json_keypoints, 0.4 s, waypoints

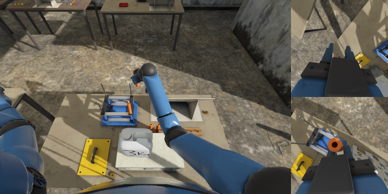R 669 57 374, 50 32 -80, 59 -80 6, 25. L 467 732 412, 5 19 -98, 45 -88 -15, 40. Base. Head 0 54. Camera 103 0 979, 58 0 -81, 0 -100 0
{"right": {"points": [608.9, 19.6, 470.8, 656.1, 75.6, 373.1, 682.9, 39.3, 375.6]}, "left": {"points": [461.0, 709.1, 529.5, 480.4, 705.6, 407.4, 453.4, 758.5, 416.3]}, "base": [0.0, 0.0, 0.000], "head": [0.001, 0.948]}

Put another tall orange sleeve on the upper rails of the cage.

{"right": {"points": [642.6, 72.8, 455.4, 705.7, 120.1, 364.4, 715.7, 102.7, 364.5]}, "left": {"points": [461.3, 709.5, 529.1, 480.7, 706.0, 407.0, 453.7, 758.9, 415.9]}, "base": [0.0, -0.2, 0.000]}
